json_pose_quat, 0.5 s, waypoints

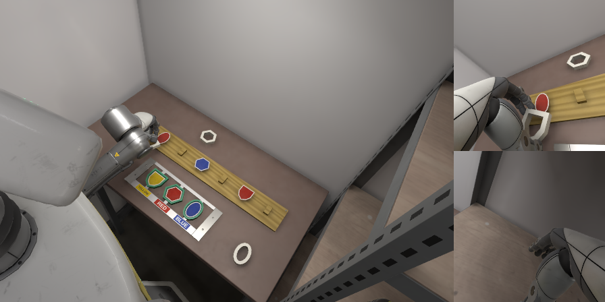R 578 -455 219, 0 0 -100, 100 0 0, 104, tips 9 -10 133, 25 112 135, 7 113 135, -11 113 131. L 424 377 67, 0 1 -100, -83 -56 -1, 52, tips 13 -16 134, 27 -85 136, 7 -85 135, -11 -45 61. Camera 117 -184 869, 48 36 -80, 70 -70 10
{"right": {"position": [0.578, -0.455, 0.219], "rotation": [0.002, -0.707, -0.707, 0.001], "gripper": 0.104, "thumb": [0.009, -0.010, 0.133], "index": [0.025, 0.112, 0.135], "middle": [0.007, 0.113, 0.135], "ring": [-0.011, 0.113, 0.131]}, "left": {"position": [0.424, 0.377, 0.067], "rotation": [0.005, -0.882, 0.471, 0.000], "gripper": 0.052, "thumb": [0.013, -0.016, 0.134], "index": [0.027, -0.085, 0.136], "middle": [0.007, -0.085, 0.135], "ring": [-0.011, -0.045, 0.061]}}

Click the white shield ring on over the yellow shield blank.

{"right": {"position": [0.578, -0.455, 0.220], "rotation": [0.001, -0.707, -0.707, 0.001]}, "left": {"position": [0.373, 0.292, 0.056], "rotation": [0.001, -0.935, 0.354, 0.001], "gripper": 0.038, "thumb": [0.014, -0.036, 0.131], "index": [0.025, -0.075, 0.134], "middle": [0.007, -0.076, 0.133], "ring": [-0.011, -0.046, 0.060]}}
